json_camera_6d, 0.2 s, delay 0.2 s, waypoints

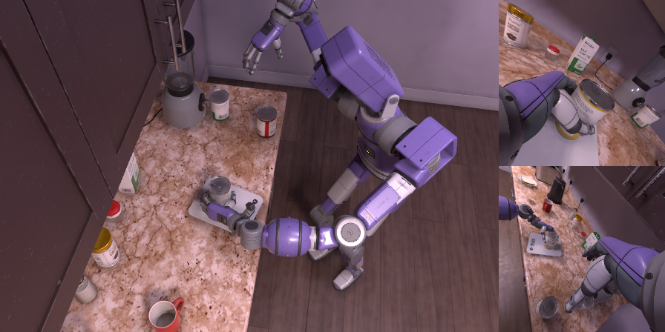R 52 -330 1468, 0 59 81, -82 47 -34, 96, tips 15 -12 123, 21 106 124, 4 106 125, -13 107 122. L -99 95 1541, 0 -51 86, 100 0 0, 67, tips 15 -5 124, 20 -87 125, 4 -88 125, -13 -87 122. Camera 1377, 0 -59 -81
{"right": {"position": [0.052, -0.330, 1.468], "rotation": [0.577, 0.659, -0.482, -0.817, 0.466, -0.341], "gripper": 0.096, "thumb": [0.015, -0.012, 0.123], "index": [0.021, 0.106, 0.124], "middle": [0.004, 0.106, 0.125], "ring": [-0.013, 0.107, 0.122]}, "left": {"position": [-0.099, 0.095, 1.541], "rotation": [-0.001, -0.857, -0.515, 1.000, -0.002, 0.001], "gripper": 0.067, "thumb": [0.015, -0.005, 0.124], "index": [0.020, -0.087, 0.125], "middle": [0.004, -0.088, 0.125], "ring": [-0.013, -0.087, 0.122]}}

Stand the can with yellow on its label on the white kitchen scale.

{"right": {"position": [0.052, -0.330, 1.468], "rotation": [0.577, 0.659, -0.482, -0.817, 0.466, -0.341], "gripper": 0.096, "thumb": [0.015, -0.012, 0.123], "index": [0.021, 0.106, 0.124], "middle": [0.004, 0.106, 0.125], "ring": [-0.013, 0.107, 0.122]}, "left": {"position": [-0.099, 0.098, 1.543], "rotation": [-0.006, -0.859, -0.512, 1.000, -0.009, 0.002], "gripper": 0.053, "thumb": [0.017, -0.049, 0.115], "index": [0.020, -0.062, 0.122], "middle": [0.004, -0.075, 0.123], "ring": [-0.012, -0.081, 0.122]}}
